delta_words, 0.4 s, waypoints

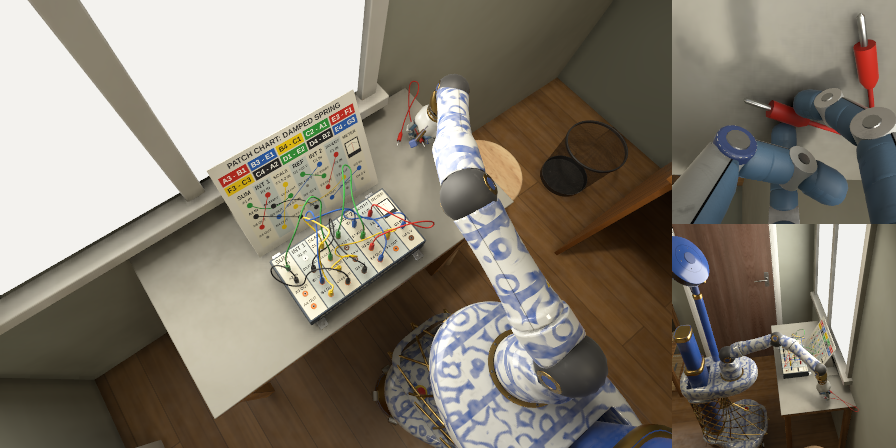R 254 979 659, -6 98 17, -36 -18 92, 24, tips 0 28 102, 14 8 148, -14 8 148. Base. Camera 995, 1 93 37, 100 -1 0

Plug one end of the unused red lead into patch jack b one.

R left 1 down 14 tipnear 1 close 22t500500500i481489488m517490489 B500500500
